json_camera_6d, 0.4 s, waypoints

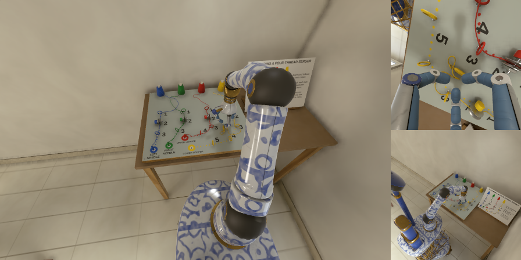R 167 -35 790, 0 73 69, -3 -68 73, 25, tips 0 -20 133, 17 10 133, -18 10 133. Base. Head -6 51. Camera 1426, 0 -62 -78
{"arm": {"position": [0.167, -0.035, 0.790], "rotation": [-1.000, 0.016, -0.022, -0.027, -0.685, 0.728], "gripper": 0.025, "thumb": [0.000, -0.020, 0.133], "index": [0.017, 0.010, 0.133], "middle": [-0.018, 0.010, 0.133]}, "base": [0.000, 0.000, 0.000], "head": [-0.113, 0.897]}

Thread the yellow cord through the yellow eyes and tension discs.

{"arm": {"position": [0.167, -0.041, 0.792], "rotation": [-0.987, 0.107, -0.116, -0.158, -0.682, 0.714], "gripper": 0.015, "thumb": [0.000, -0.015, 0.133], "index": [0.012, 0.007, 0.133], "middle": [-0.014, 0.007, 0.133]}, "base": [0.000, 0.000, 0.000], "head": [-0.111, 0.897]}
